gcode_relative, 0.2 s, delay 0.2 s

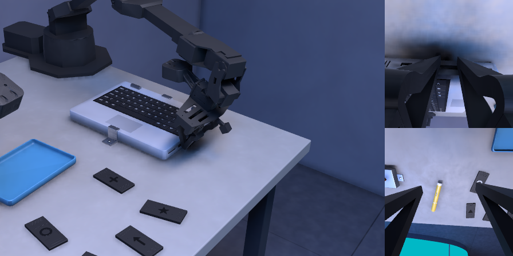R 376 -178 176, 1 -2 -100, 0 100 -2, 66. L 515 254 21, -39 4 -92, -12 -99 1, 20. Camera 938 -631 634, -37 78 -51, 89 46 6

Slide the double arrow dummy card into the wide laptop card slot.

T2 G91 G1 X2.3 Y-1.1 Z-0.6 A0.1 B0.3 C-0.2 S20.1
